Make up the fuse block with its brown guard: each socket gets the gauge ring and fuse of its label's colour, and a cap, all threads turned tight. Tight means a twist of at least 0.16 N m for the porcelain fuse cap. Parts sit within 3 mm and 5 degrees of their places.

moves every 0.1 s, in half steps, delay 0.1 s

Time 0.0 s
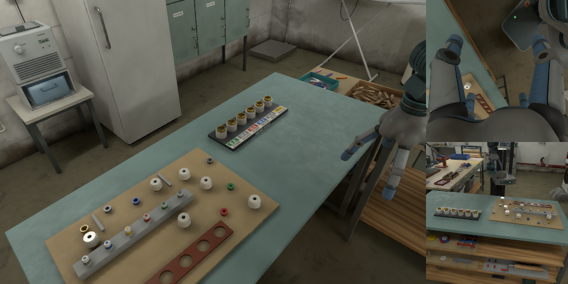C540 R598622370500600500458500409160t500407658i593500658m500593658r407500658e657566336

hold
R500494500e500494500
R500482500e500482500
R500470500e500470500
R500468500e500468500
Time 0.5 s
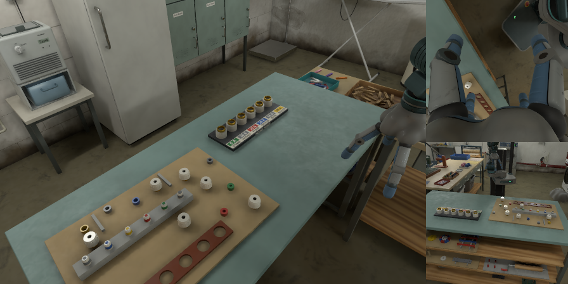C540 R598620370500600500458500409160t500407658i593500658m500593658r407500658e657565336

R500480500e500480500
hold
hold
hold
B505500500
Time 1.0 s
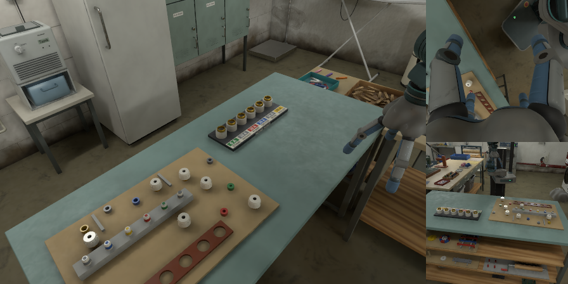C540 R598617370500600500458500409160t500407658i593500658m500593658r407500658e657560336

B515500500
B528500500
B540500501
B550500501
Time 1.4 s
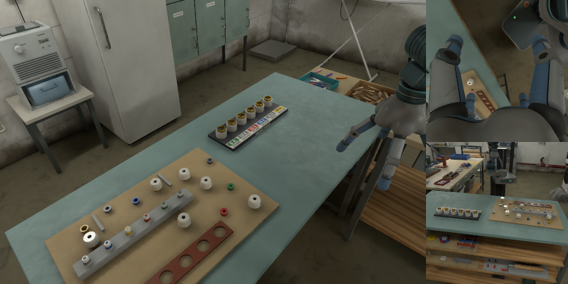C540 R593617372500600500458500409160t500407658i593500658m500593658r407500658e652560339

B557500501
B561500501
B561500501
B557500501
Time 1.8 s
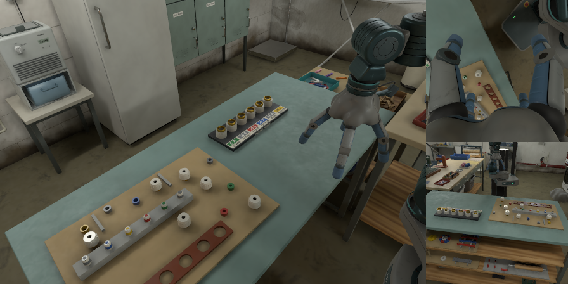C540 R570617382500600500459500409160t500407658i593500658m500593658r407500658e630560348

B551500501
B542500501
B531500500
B517500500
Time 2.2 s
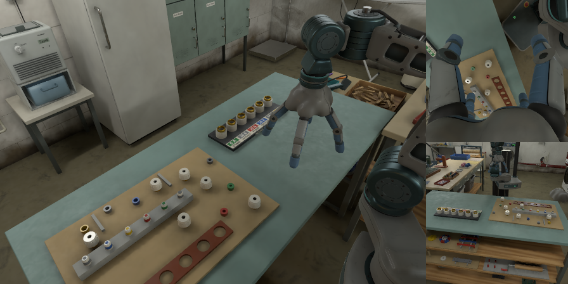C540 R549617392500600500459500409160t500407658i593500658m500593658r407500658e609560358

B508500496
B512500485
B524499468
B536498452
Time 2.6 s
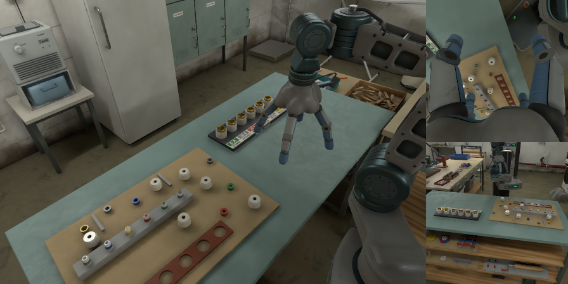C540 R546617394500600500458500409160t500407658i593500658m500593658r407500658e604560360

R499502504 B545498442
B550497437
B551497435
B547497440
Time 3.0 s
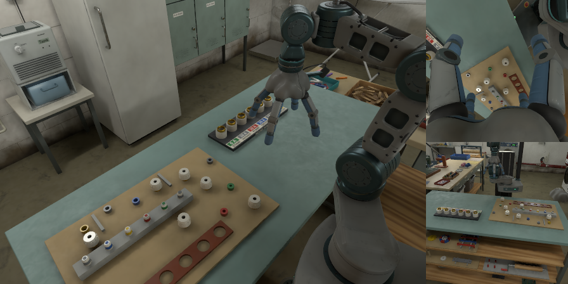C540 R543617413500600500443500418160t500407658i593500658m500593658r407500658e595560369

B539498452
B528499466
B515499483
R501498496
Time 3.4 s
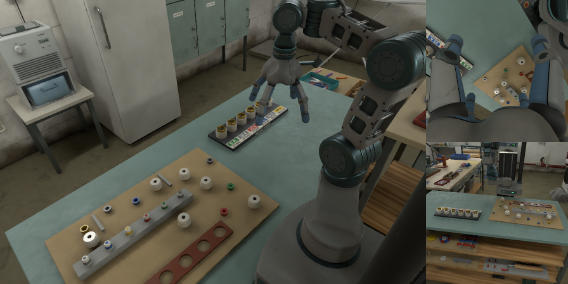C540 R543617431500600500431500428160t500407658i593500658m500593658r407500658e588560379

R500498496
hold
hold
hold
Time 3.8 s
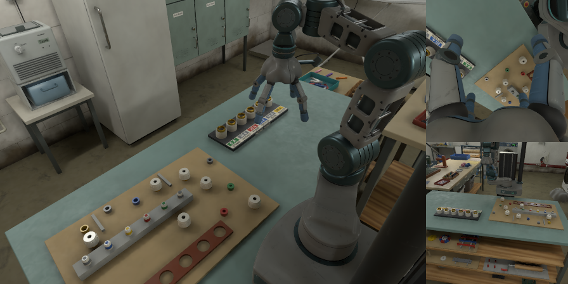C540 R542617431500600500430500428160t500407658i593500658m500593658r407500658e587560380

R499500497t500501500i499500500m500499500r501500500 B500500500
R486508493500504500500t500512500i488500500m500488500r512500500e482508480
R467518486500508500500e463516463
R446528473500510500500t500511499i489500499m500489499r511500499e445526447
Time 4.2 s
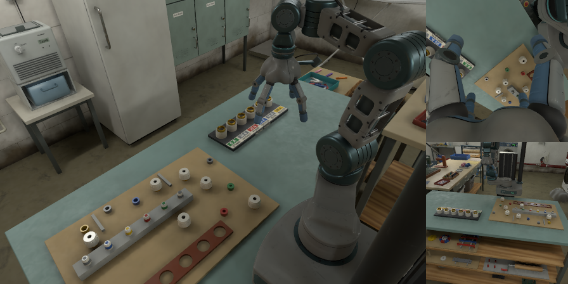C540 R542617431500600500430500429160t500410658i590500658m500590658r410500658e586561378

R435532463500512500500t500511499i490500499m500490499r510500499e437530447
R419540453501518498500t500512500i489500500m500489500r511500500e448526461
R405548445501522498500t500513500i488500500m500488500r512500500
R398552441501522498500t500513500i488500500m500488500r512500500
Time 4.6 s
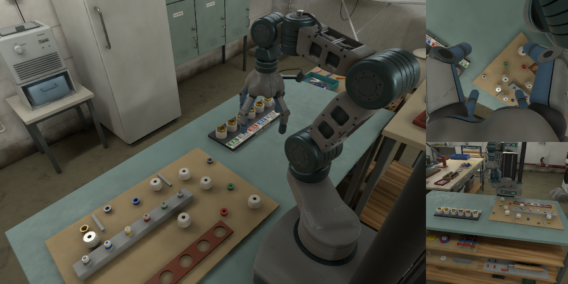C540 R528625424500600499423499436130t500427657i576500657m500576657r424500657e575566370

R398556443502522501500t500512500i488500500m500488500r512500500
R397556438500522500500t500505500i489500500m500489500r511500500
R397554432499522502500t500504500i495500500m500495500r505500500
R402550425499522502500t500501500i499500500m500499500r501500500
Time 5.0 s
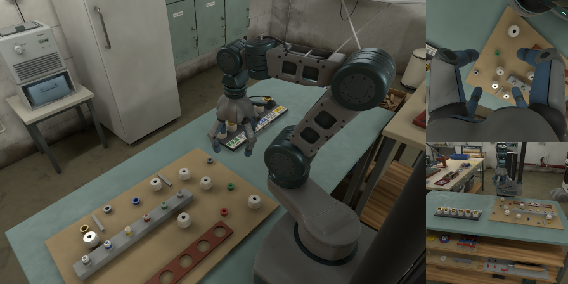C540 R510635414501600500415500448104t500440657i563500658m500563658r437500658e566565372

R407544418499522502500t500509499i490500499m500490499r510500499
R413538408499522502500t500502500i497500500m500497500r503500500
R420532400499522502500t500499500i499500500m500499500r501500500
R430524391499522502500
